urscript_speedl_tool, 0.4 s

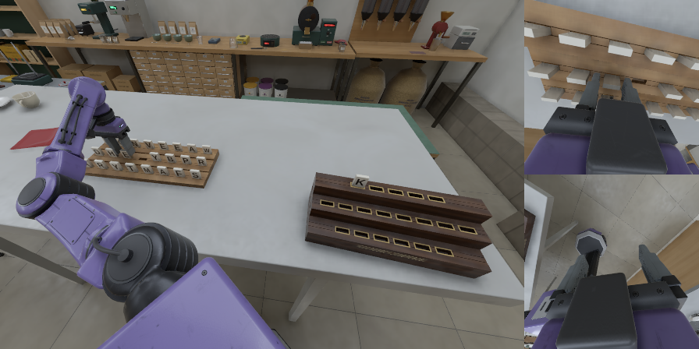R 636 170 -181, 0 100 0, 58 0 -82, 94. L -502 452 558, 0 100 0, 99 0 -14, 42. Base. Head 45 46. Camera 1557, 0 72 69, 100 0 0

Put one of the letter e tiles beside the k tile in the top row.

speedl(in_tool([0.000, 0.000, 0.000, 0.00, 0.00, 0.00]), a=5) # right
rq_move(0) # right
speedl(in_tool([0.000, 0.000, 0.003, 0.00, 0.00, 0.00]), a=5) # left
rq_move(218) # left
set_base([0.000, 0.000, 0.000])
set_head([0.00, 0.00])
